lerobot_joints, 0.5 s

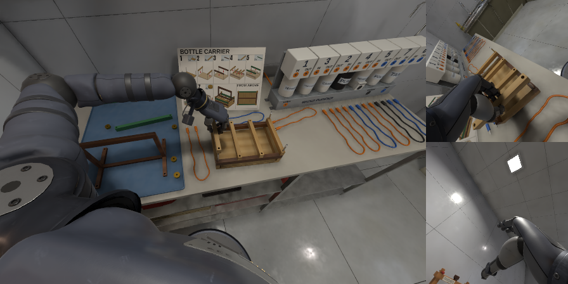R joints 137 20 -67 101 22 -77 70, 417 18 908, 98 20 -2, 1 5 100, 96, tips 15 -12 123, 21 106 124, 4 106 125, -13 107 122, -28 104 102. L joints 73 61 -86 113 83 -50 -17, 483 187 152, 5 9 -99, -41 91 6, 13, tips 15 -32 125, 22 -61 126, 4 -59 126, -12 -56 122, -28 -56 109. Torso joints 744. Base. Head 25 55. Camera 116 30 644, 52 24 -82, 42 -91 0
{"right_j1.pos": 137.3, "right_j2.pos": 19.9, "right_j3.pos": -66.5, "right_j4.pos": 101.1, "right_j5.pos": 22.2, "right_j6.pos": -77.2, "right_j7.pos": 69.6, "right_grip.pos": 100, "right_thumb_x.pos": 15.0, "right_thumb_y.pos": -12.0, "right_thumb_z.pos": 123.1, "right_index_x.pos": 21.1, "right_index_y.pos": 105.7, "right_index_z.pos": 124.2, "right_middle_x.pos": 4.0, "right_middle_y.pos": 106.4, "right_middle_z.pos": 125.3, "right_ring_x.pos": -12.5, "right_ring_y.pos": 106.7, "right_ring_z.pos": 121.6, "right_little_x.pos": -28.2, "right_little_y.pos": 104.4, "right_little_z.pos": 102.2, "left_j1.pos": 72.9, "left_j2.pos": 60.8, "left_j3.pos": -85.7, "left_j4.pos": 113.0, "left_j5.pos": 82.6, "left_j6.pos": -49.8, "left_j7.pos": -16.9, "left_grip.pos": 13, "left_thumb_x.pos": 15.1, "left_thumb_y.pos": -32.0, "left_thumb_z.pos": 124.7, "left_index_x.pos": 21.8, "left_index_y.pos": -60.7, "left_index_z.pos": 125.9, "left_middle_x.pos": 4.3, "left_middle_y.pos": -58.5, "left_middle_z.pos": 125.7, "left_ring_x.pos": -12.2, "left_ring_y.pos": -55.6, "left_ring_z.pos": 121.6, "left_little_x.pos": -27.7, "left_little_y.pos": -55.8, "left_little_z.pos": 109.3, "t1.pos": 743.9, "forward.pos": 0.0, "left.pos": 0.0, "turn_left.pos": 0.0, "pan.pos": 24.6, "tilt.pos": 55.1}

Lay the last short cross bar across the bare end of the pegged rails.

{"right_j1.pos": 137.3, "right_j2.pos": 19.9, "right_j3.pos": -66.5, "right_j4.pos": 101.1, "right_j5.pos": 22.2, "right_j6.pos": -77.2, "right_j7.pos": 69.6, "right_grip.pos": 100, "right_thumb_x.pos": 14.9, "right_thumb_y.pos": -12.0, "right_thumb_z.pos": 123.1, "right_index_x.pos": 21.1, "right_index_y.pos": 105.6, "right_index_z.pos": 124.3, "right_middle_x.pos": 3.9, "right_middle_y.pos": 106.3, "right_middle_z.pos": 125.3, "right_ring_x.pos": -12.6, "right_ring_y.pos": 106.7, "right_ring_z.pos": 121.6, "right_little_x.pos": -28.2, "right_little_y.pos": 104.3, "right_little_z.pos": 102.2, "left_j1.pos": 71.7, "left_j2.pos": 60.5, "left_j3.pos": -86.1, "left_j4.pos": 112.5, "left_j5.pos": 81.6, "left_j6.pos": -48.7, "left_j7.pos": -17.0, "left_grip.pos": 0, "left_thumb_x.pos": 15.1, "left_thumb_y.pos": -39.0, "left_thumb_z.pos": 122.8, "left_index_x.pos": 21.6, "left_index_y.pos": -57.4, "left_index_z.pos": 125.0, "left_middle_x.pos": 4.4, "left_middle_y.pos": -56.5, "left_middle_z.pos": 124.9, "left_ring_x.pos": -12.8, "left_ring_y.pos": -53.9, "left_ring_z.pos": 121.5, "left_little_x.pos": -27.7, "left_little_y.pos": -55.8, "left_little_z.pos": 109.4, "t1.pos": 744.0, "forward.pos": 0.0, "left.pos": 0.0, "turn_left.pos": 0.0, "pan.pos": 24.7, "tilt.pos": 54.9}
